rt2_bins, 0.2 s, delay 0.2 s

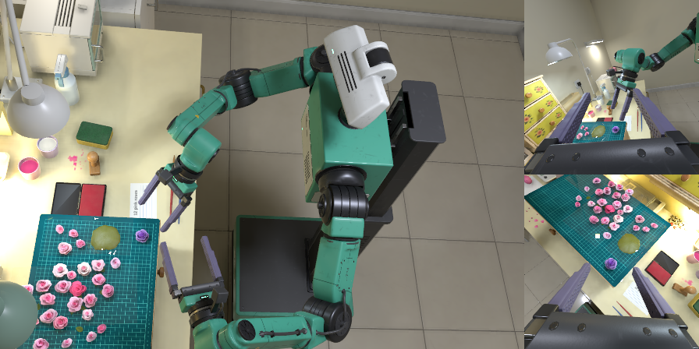R 496 154 244, 47 39 -79, 64 -77 0, 80. L 419 300 412, 30 -95 -7, -93 -28 -23, 80. Camera 432 765 1589, -13 -48 -87, -99 2 14

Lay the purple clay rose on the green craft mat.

0 127 127 129 128 128 128 1 128 128 128 128 128 128 0
